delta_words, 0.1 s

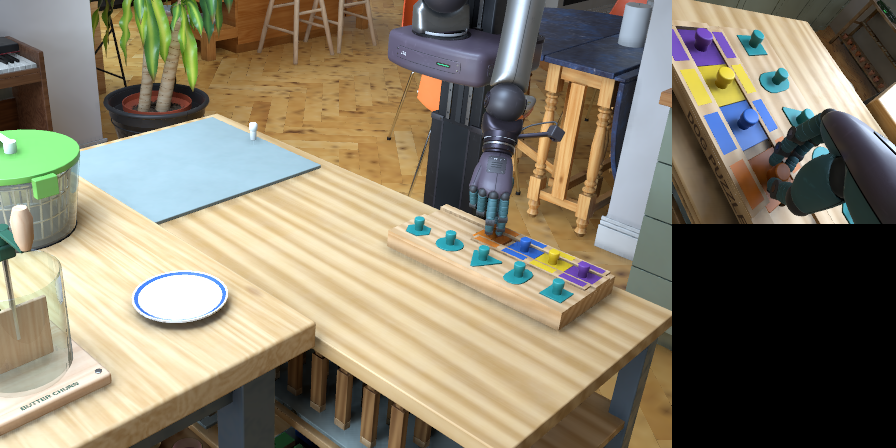R 332 692 1360, 0 100 0, -24 0 -97, 11, tips 16 33 124, 25 58 125, 5 61 125, -10 43 56, -22 42 51. Base. Camera 751, 2 46 89, 100 -4 0

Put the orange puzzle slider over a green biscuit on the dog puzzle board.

R right 8 near 8 tipaway 0 close 11t502511497i499495498m500495498r500500500l501499500 B500500500
